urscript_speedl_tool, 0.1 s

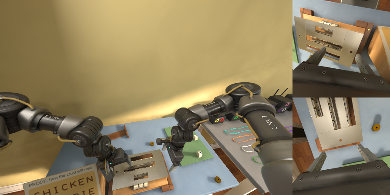R 117 577 274, -20 98 -4, -19 0 98, 100. L -129 558 227, 27 96 5, -94 27 -18, 94. Base. Camera 667, 0 54 84, 100 0 0

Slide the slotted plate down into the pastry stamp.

speedl(in_tool([0.000, 0.000, 0.000, 0.00, 0.00, 0.00]), a=5) # right
rq_move(23) # right
speedl(in_tool([0.000, 0.000, 0.000, 0.00, 0.00, 0.00]), a=5) # left
rq_move(1) # left
set_base([0.000, 0.000, 0.00])
